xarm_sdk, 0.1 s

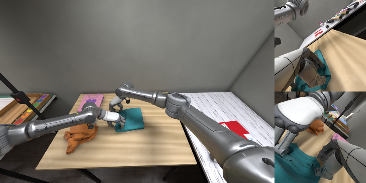R 647 142 42, 1 -8 -100, -11 99 -8, 31, tips 15 27 134, 25 74 135, 7 74 135, -11 75 131. L 511 123 44, 2 -14 -99, -10 98 -14, 32, tips 15 -27 134, 25 -74 135, 6 -75 135, -12 -75 131. Base. Camera 141 0 675, 76 -2 -65, -3 -100 0
right.set_servo_cartesian([646.6, 142.2, 41.9, -175.7, -0.2, -173.6])
right.set_gripper_position(256)
right.move_thumb(14.7, 26.8, 133.8)
right.move_index(24.8, 74.1, 135.1)
right.move_middle(6.6, 74.2, 135.0)
right.move_ring(-11.1, 75.2, 131.0)
left.set_servo_cartesian([511.3, 122.5, 43.7, -172.0, 0.2, -174.0])
left.set_gripper_position(260)
left.move_thumb(14.6, -26.6, 134.2)
left.move_index(24.6, -74.4, 135.1)
left.move_middle(6.4, -74.7, 134.9)
left.move_ring(-11.6, -75.3, 131.1)
base.move(0.0, 0.0, 0.0)

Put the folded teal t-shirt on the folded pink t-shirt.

right.set_servo_cartesian([646.1, 145.3, 41.6, -175.7, -0.2, -173.6])
right.set_gripper_position(257)
right.move_thumb(14.5, 26.6, 133.8)
right.move_index(24.8, 74.2, 135.1)
right.move_middle(6.5, 74.3, 135.0)
right.move_ring(-11.0, 74.8, 131.0)
left.set_servo_cartesian([511.4, 124.4, 43.7, -171.9, 0.2, -174.0])
left.set_gripper_position(261)
left.move_thumb(14.4, -26.5, 134.1)
left.move_index(24.6, -74.5, 135.1)
left.move_middle(6.3, -74.8, 134.9)
left.move_ring(-11.5, -75.4, 131.1)
base.move(-0.2, 0.2, 0.0)
